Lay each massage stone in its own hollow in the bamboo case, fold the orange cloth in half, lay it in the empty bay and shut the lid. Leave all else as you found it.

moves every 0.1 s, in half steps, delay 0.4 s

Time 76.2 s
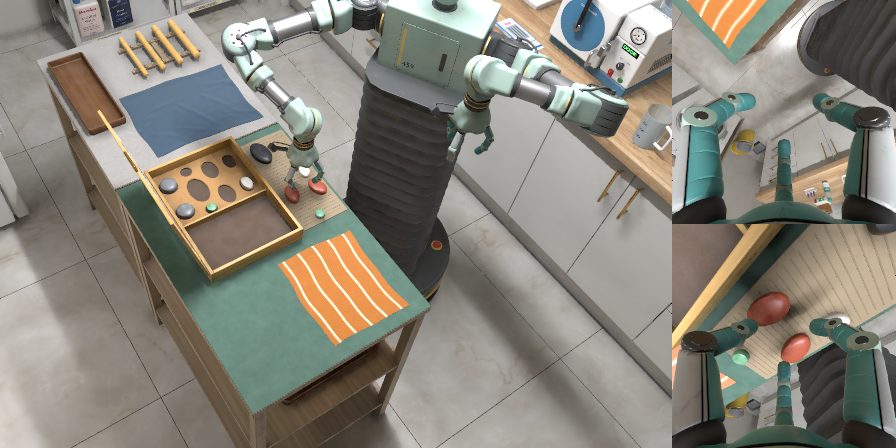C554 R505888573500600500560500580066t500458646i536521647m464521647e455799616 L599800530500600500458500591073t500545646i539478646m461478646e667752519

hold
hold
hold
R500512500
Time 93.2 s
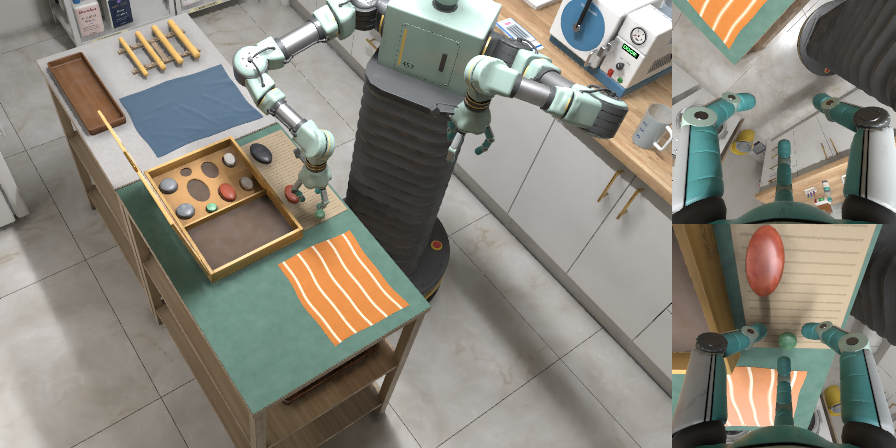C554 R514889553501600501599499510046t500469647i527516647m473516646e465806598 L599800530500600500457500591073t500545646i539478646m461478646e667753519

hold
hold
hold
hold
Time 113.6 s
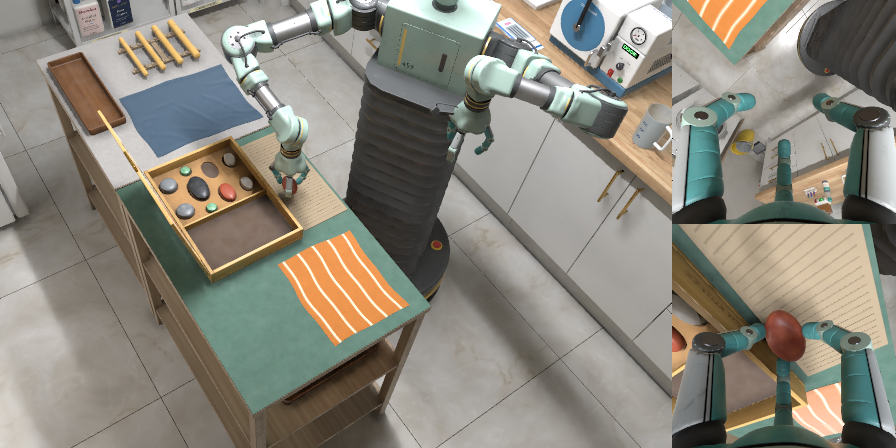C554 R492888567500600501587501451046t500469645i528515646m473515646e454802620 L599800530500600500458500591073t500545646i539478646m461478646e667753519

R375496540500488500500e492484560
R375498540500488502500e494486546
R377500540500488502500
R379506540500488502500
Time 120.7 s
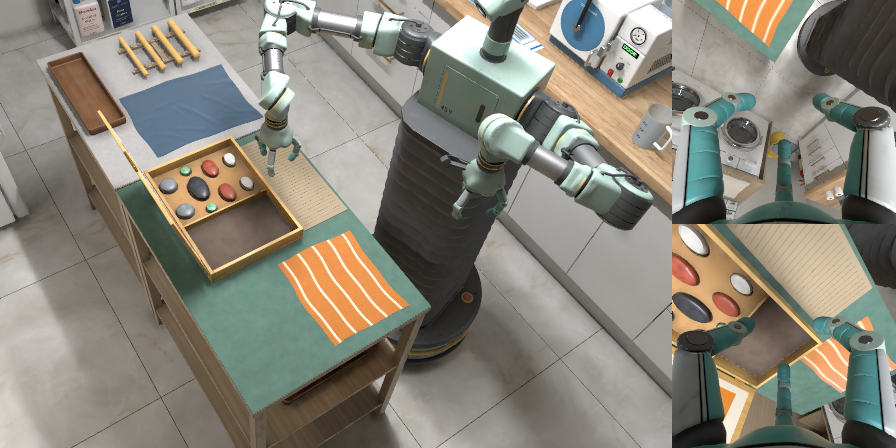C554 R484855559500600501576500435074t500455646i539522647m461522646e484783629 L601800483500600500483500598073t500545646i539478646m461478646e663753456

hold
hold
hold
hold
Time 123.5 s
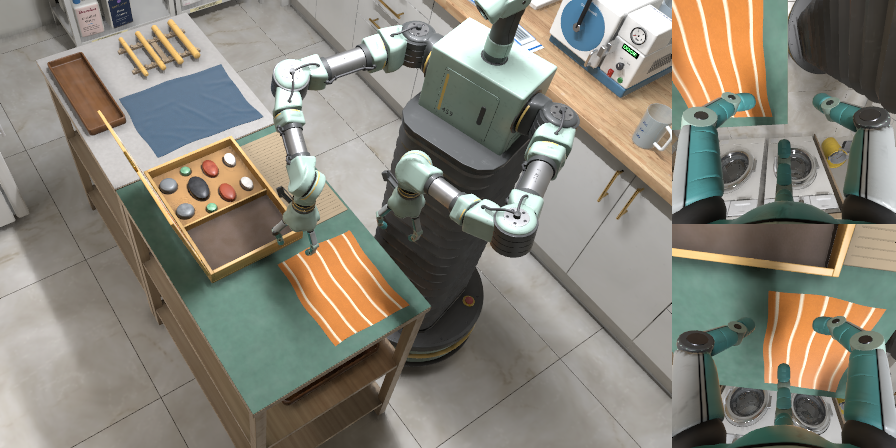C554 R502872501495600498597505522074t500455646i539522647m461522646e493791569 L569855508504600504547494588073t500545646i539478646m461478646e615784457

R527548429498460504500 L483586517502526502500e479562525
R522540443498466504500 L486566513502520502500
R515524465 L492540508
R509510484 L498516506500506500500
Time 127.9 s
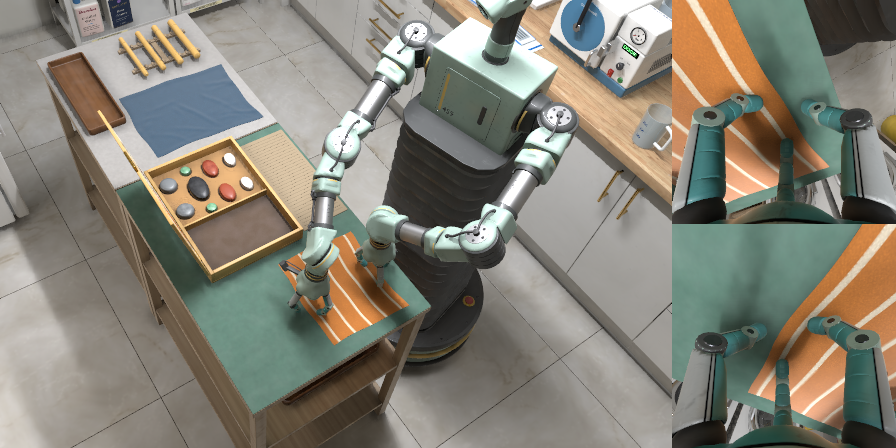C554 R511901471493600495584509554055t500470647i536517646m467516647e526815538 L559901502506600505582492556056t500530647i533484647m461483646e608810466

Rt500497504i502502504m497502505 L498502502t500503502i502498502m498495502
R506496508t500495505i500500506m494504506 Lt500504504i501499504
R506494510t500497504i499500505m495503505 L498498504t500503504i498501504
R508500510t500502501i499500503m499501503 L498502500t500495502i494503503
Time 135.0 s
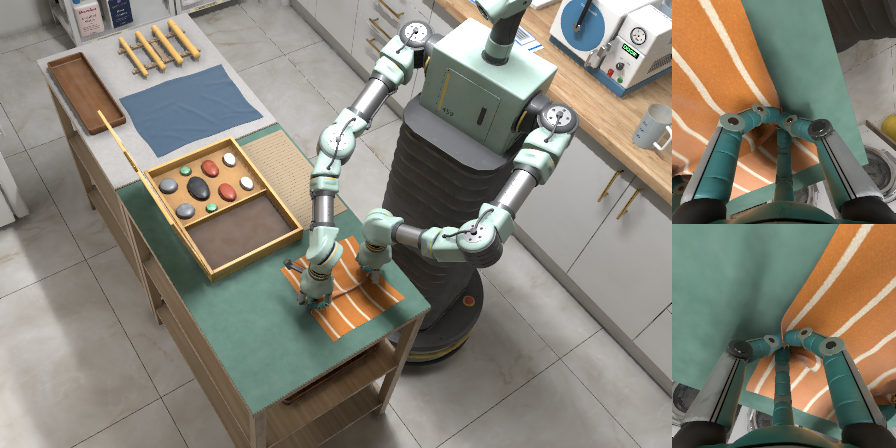C554 R513902473493600495584509554003t500493647i510504645m489504645e523814540 L557902500507600505582492556005t500498645i511493645m485492641e606811467

R502406506492498500500 L502408502508494502500i480512487e521454477
R502400504490498500500 L500402502510492504500t500486491e527456475
R500398502488498498500 L498400502512490506500i480513487
R488402498486498497500 L488402496512490506500
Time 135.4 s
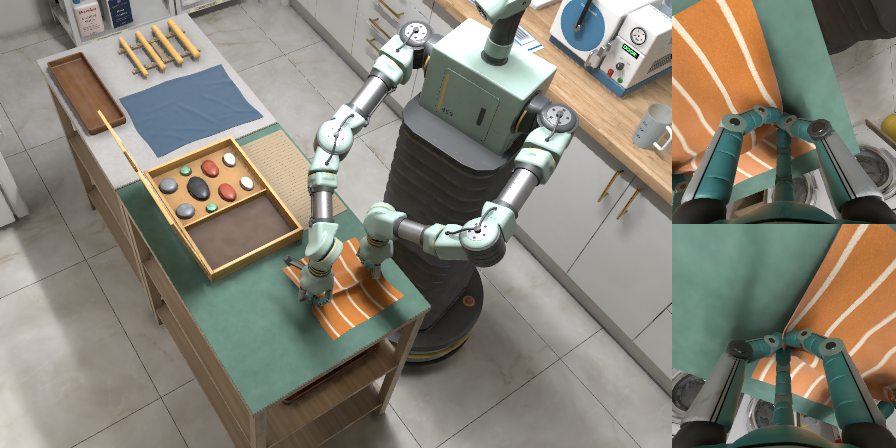C554 R513894472494600497584507555002t500493646i509504645m491505645e521810540 L556894500506600505582492556005t500498644i510493645m485491641e607806465

R474408491486498499500 L474410489514490506500m508505496
R455424482486498499500 L453424480514490506500
R437442474486498499500 L435444474514490506500
R421466469486498497500 L421466467514488506500
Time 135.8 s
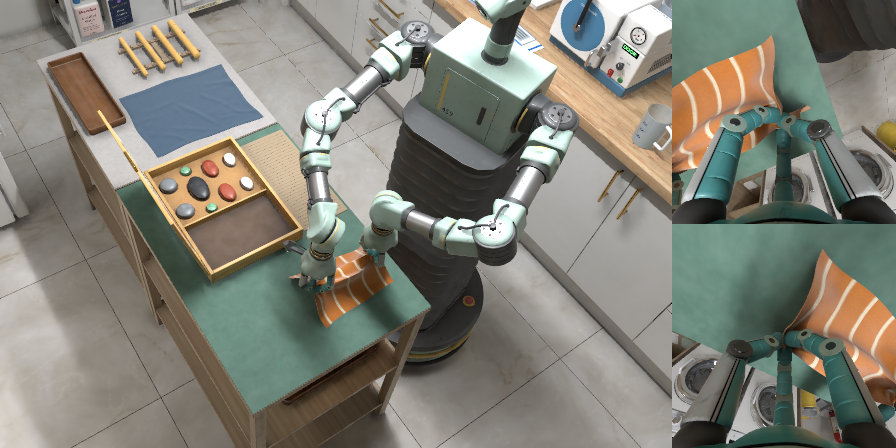C554 R513878472494599491583510555002t500494646i509505645m492506645e513798544 L556877500502599511580492560005t500498645i510493646m485491641e611797461

R415482465486498499500 L415482465514490506500
R415498465480498503500 L413498463514490508500
R417510467474500507500 L415510463514490508500
R423528471466500513500 L421526463514490508500
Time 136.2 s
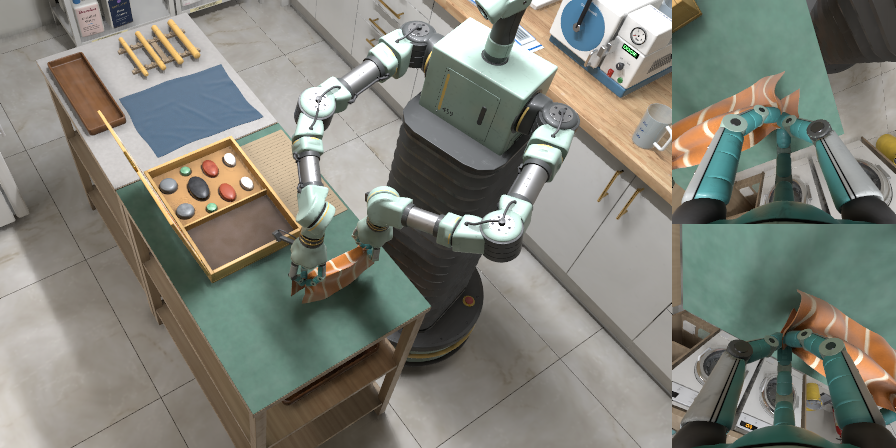C554 R505866468495598483582514555002t500494646i509505645m492506645e508791548 L547865497498598519576490564005t500498645i510493646m485491641e612791459

R429542473461502515500 L429540467514490508500
R443556480461502517500 L443556472512492508500
R459562485465502515500t500517490 L457562478512492506500
R474558489470500513500 L473558483508494506500
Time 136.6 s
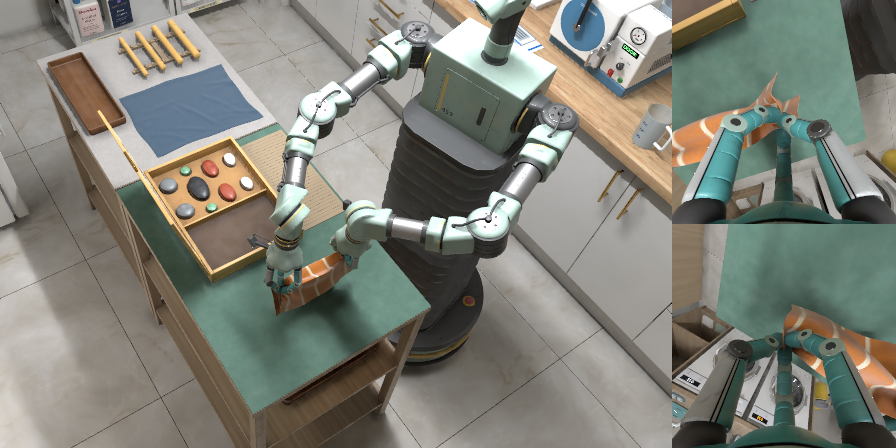C554 R490866461494596471582522554001t500494646i509505645m492506645e510794546 L532865490493596527573487567005t500498645i510493646m486491641e606794463

R486548494476500509500 L484550489506496504500
R496530498 L494530494504498504500
R502512502492500504500 L500514500502498502500
hold
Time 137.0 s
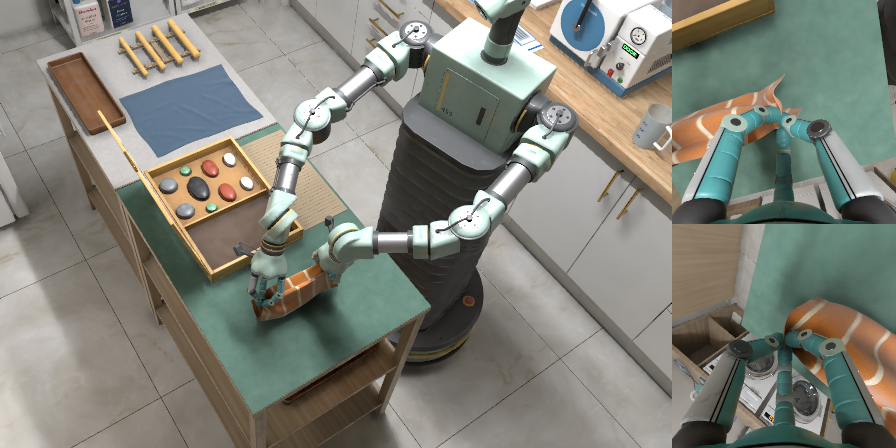C554 R480875456486587452579539547001t500494646i509505645m492506645e508804550 L522875485488593534570484570005t500498645i510493646m486491641e599802470

hold
hold
hold
hold
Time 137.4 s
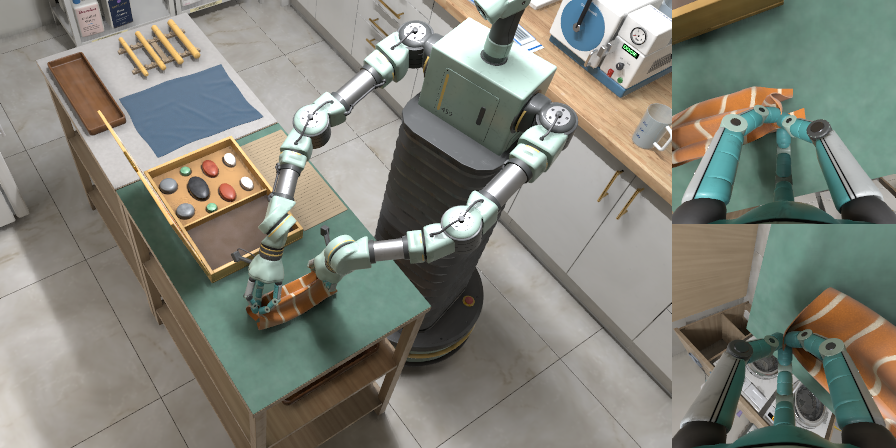C554 R478881455483582445578545543001t500494646i509505645m492506645e508811553 L520880484486592536569483570005t500498645i510493646m486491641e596807474

L506496502
R506494506 L506494502
hold
hold
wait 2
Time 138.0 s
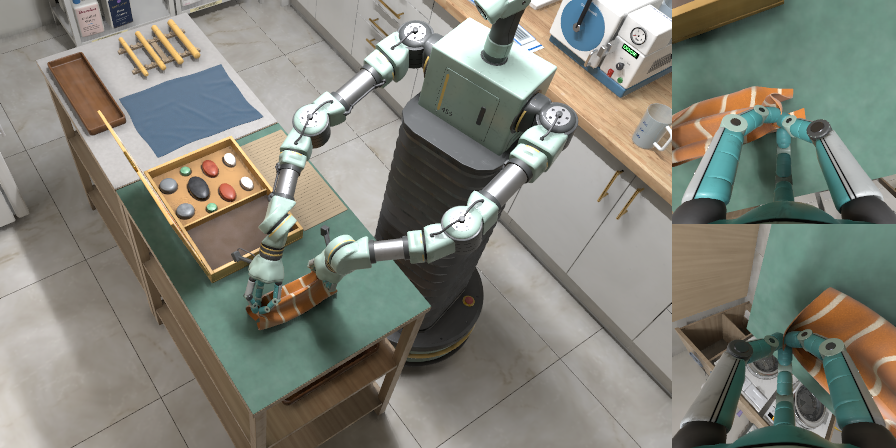C554 R478881455483581445578546543001t500494646i509505645m492506645e508811553 L520880484486592536569483571005t500498645i510493646m486491641e596807474

B499497500
B497488500
B493475501
B490463501
B487453501
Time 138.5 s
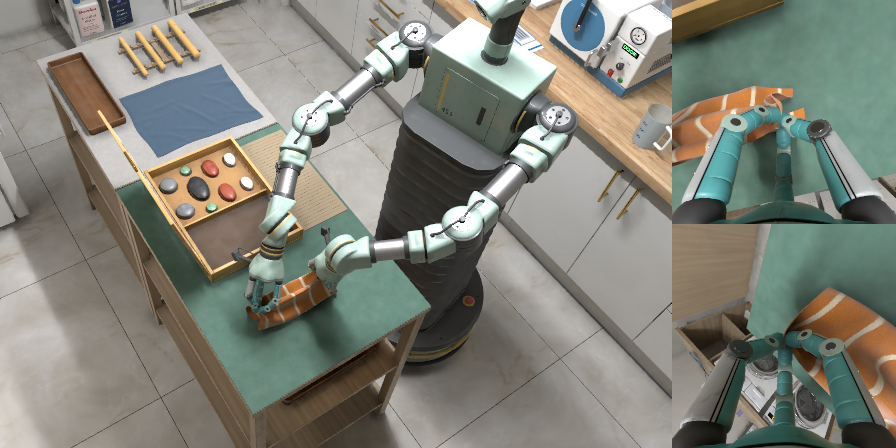C554 R478881456483581445578546543001t500494646i509505645m492506645e507811554 L520880484486592536569483571005t500498645i510493646m486491641e597807473

B485446500
R504496510 B484442500
B485443501
B486448501
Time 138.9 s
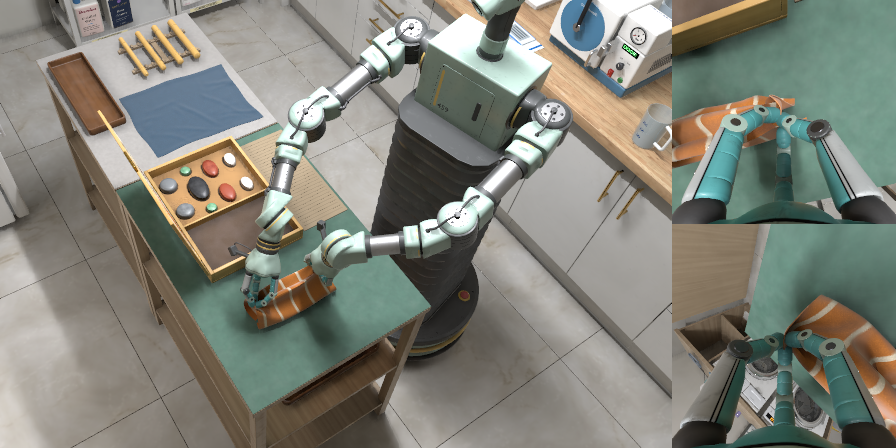C554 R474881462483582445578546544001t500494646i509505645m492506645e502811562 L516880491485592536569483571005t500498645i510493646m486491641e591807481

B488455501
B490465500
B494477500
hold
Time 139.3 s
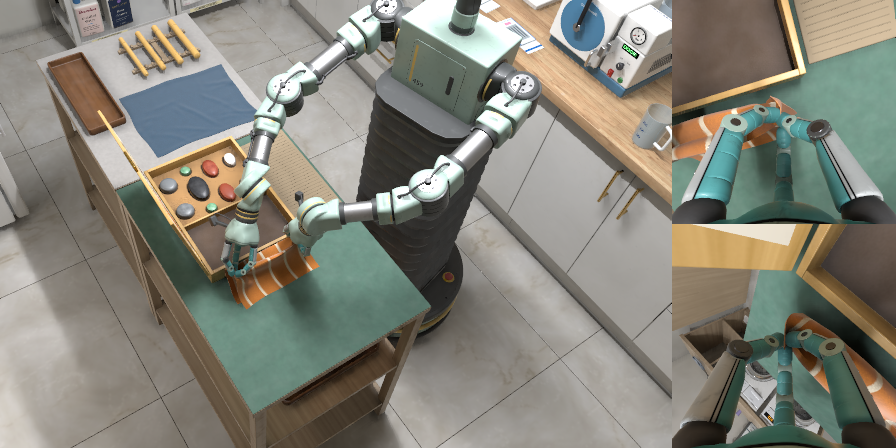C554 R459880485483581444578546543001t500494646i509505645m492506645e488811582 L501880513486592535569483571005t500498645i510493646m486491641e578807502

R508496496
hold
R506496500
hold
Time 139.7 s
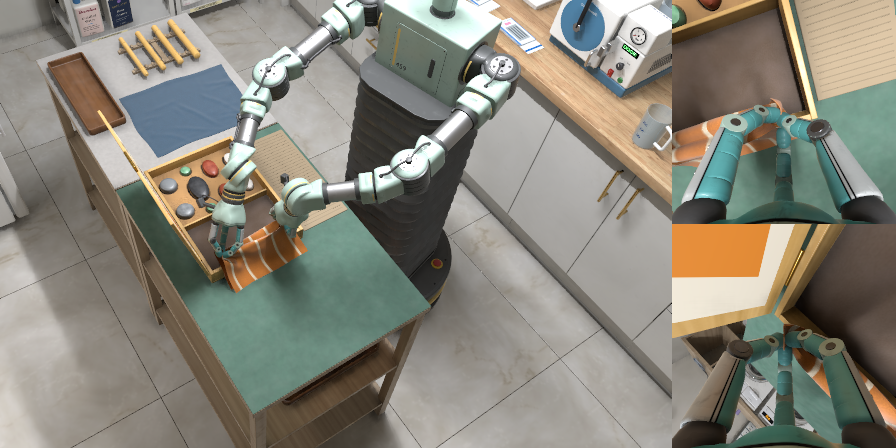C554 R450881498483581444578546543001t500494646i509505645m492506645e479811595 L492880526486592535568483571005t500498645i510493646m486491641e569807515

hold
hold
hold
hold
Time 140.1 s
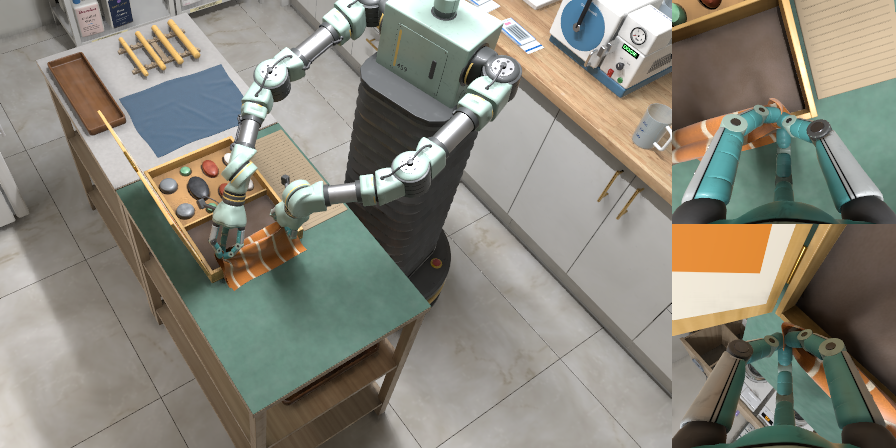C554 R451881496483582445578546544001t500494646i509505645m492506645e479811595 L493880524485592536568483571005t500498645i510493646m486491641e569807515

hold
hold
hold
hold
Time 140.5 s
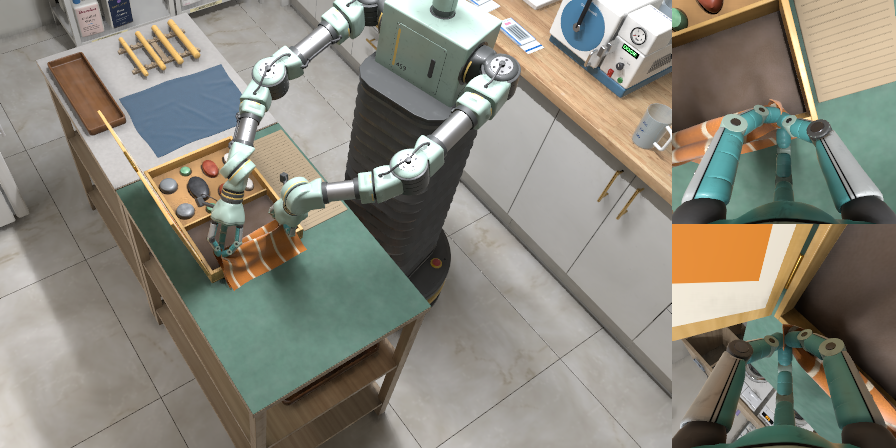C554 R450881497483581444578546543001t500494646i509505645m492506645e479811595 L492880526486592536569483571005t500498645i510493646m486491641e569807515

R495500518502500500500 L495502516
R487506530504500500500 L485510529
R476512545506500498500 L474518545
R470518553508502498500 L468522553
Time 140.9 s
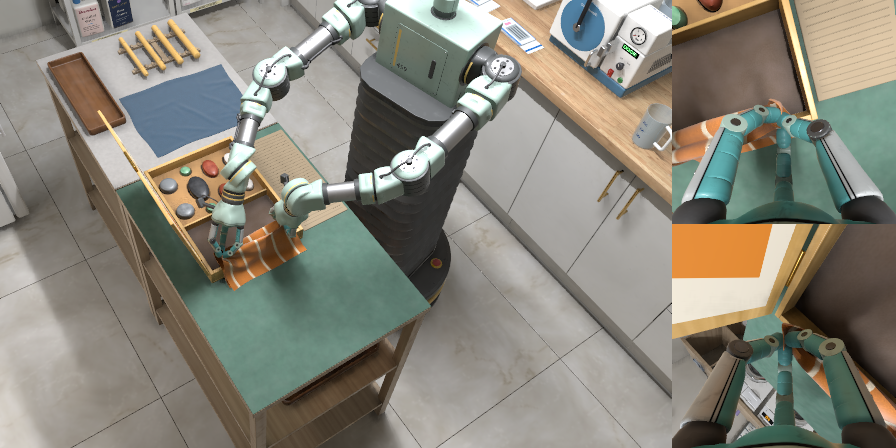C554 R450881497483582445578546543001t500494646i509505645m492506645e479811595 L492880525486592536569483571005t500498645i510493646m486491641e569807515

R466520559508502496500 L466524557498500502500
R466522559508500496500 L466524559498500506500
R466522559508500496500 L468524557498498510500
R466522559508500498500 L468524559498498510500
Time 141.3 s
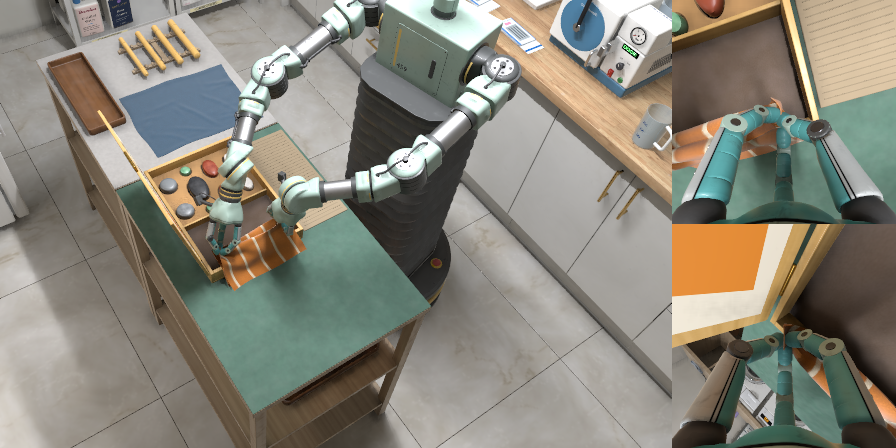C554 R448882500483583446578545544001t500494646i509505645m492506645e477811597 L490882529485592536569483571005t500498645i510493646m486491641e566808518

R466520559506502500500 L468522557498498512500
R468518559506502500500 L466518559498498512500
R468516559 L468516557498498512500
R470512555506500498500 L470512555498498512500
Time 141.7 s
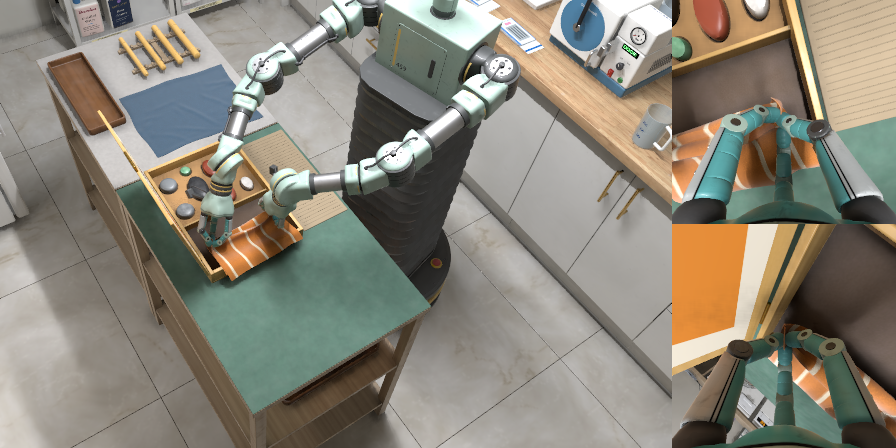C554 R441887510485585450579541546001t500494646i509505645m492506645e474813602 L483887538484592535569485571005t500498645i510493646m486491641e561812525

R474508547 L476510545500498512500
R483504535m519488487 L485506535500498510500t500486491
Rt500510493i487492491m513491491 L493502520500498508500t500493495i485509491m506504499
R500498510t500499498i497498498m502497498 Lt500508500i496503497m503502503
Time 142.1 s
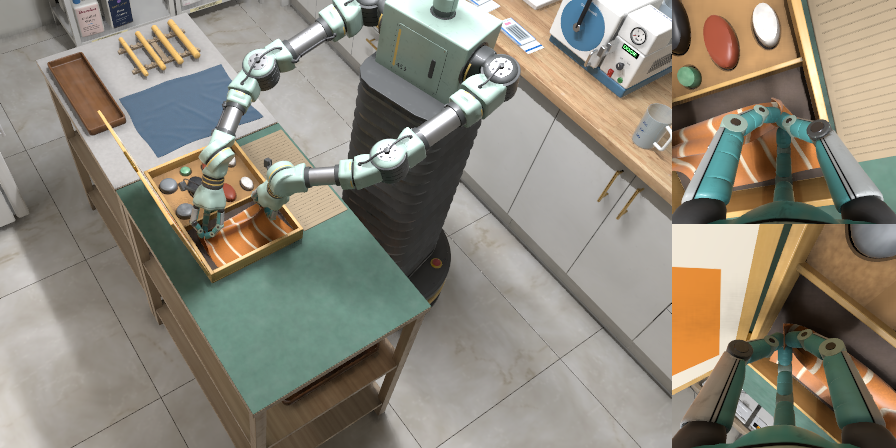C554 R435891519485587454580539547001t500494646i509505645m492506645e471814608 L476891548477591534569491572005t500498645i510493646m486491641e558815531

Rt500491500i505503501m494502501 Lt500517502i504499501m500500505
Rt500490501i506504502m493503502 Lt500518502i504496501
Rt500491501i507505502m493504502 Lt500516502i504495501m499499503
Rt500496500i503502501m497502501 Lt500506501i502498501m500500501
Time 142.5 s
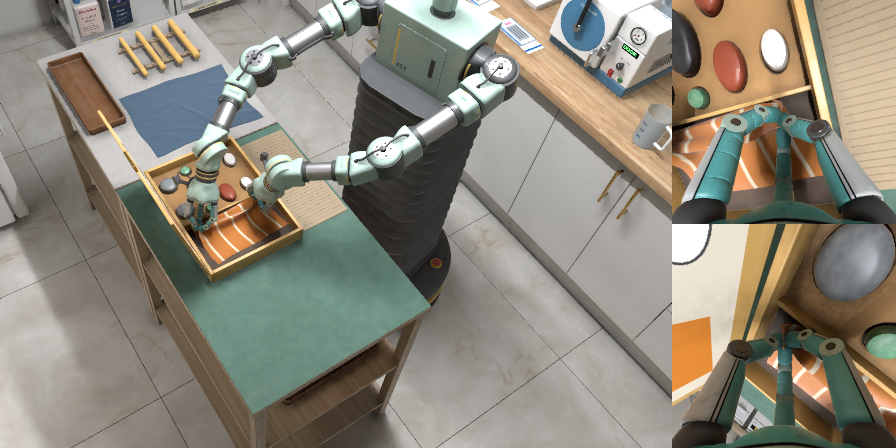C554 R430893526486588455580537547002t500493646i509505645m492506645e469815612 L472893554472590533568495573005t500498645i510494646m485491642e557818534

R506496504t500499500i502502501 Lt500501500i501500500
R506496504t500498500i505503501m498501500 Lt500501500i502499500m498499500
R506492504i506504501 L504492502
R504488504t500497500i508505501m496502500 L504486502t500503500i503498500m497498500
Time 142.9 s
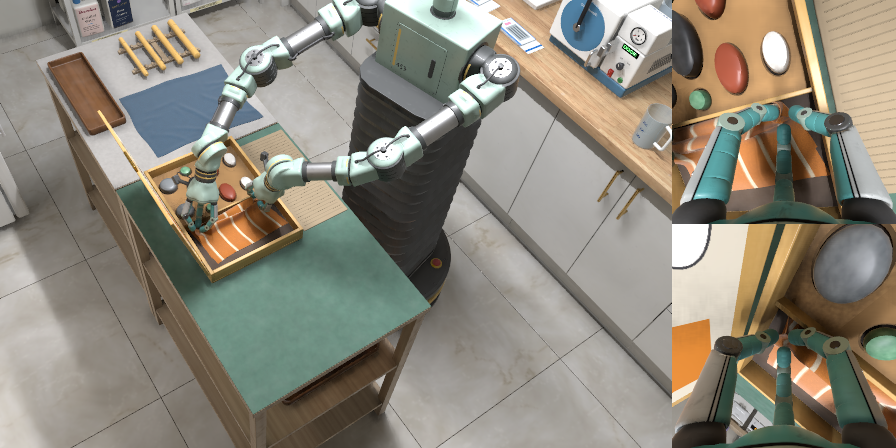C554 R430893526486588455580537547016t500483647i513507646m486508646e469815612 L472893555471590533568496573018t500517647i514492647m485491647e557818534

R504484504t500496500i509506501m496502500 L504482502t500504500i504498500m496498500
R504482502i509505501m496502500 L506482500t500503500
R506480502t500495500i510506501m496503500 L506482500t500504500i505497500m495497500
R504480502t500496500i509505501m496502500 L506480500i503498500m497498500
